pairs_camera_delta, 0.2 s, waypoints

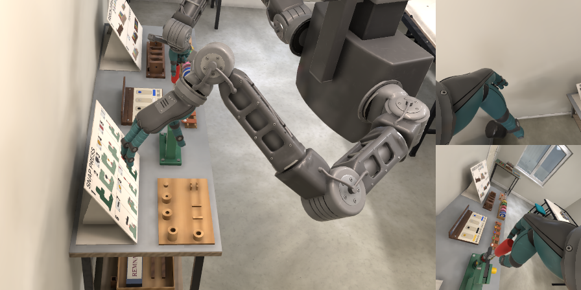R -147 -268 1729, -14 75 65, 18 -62 76, 26, tips 15 19 125, 15 75 125, 6 44 72, -10 41 64. L -129 5 1006, -12 75 65, 90 -20 39, 96, tips 15 12 123, 21 -106 124, 4 -106 125, -13 -107 122. Base. Camera 1319, 12 -75 -65

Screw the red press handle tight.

R: position x=+0 y=+0 z=+0 rotation rx=+0.5 ry=-3.0 rz=-2.6 grip=-1 thumb thumb_x=+0 thumb_y=+0 thumb_z=+0 index index_x=+0 index_y=+0 index_z=+0 middle middle_x=+0 middle_y=+0 middle_z=+2 ring ring_x=+0 ring_y=+0 ring_z=+0 | L: position x=+0 y=+0 z=+0 | base forward=+0 left=+0 turn_left=+0.0
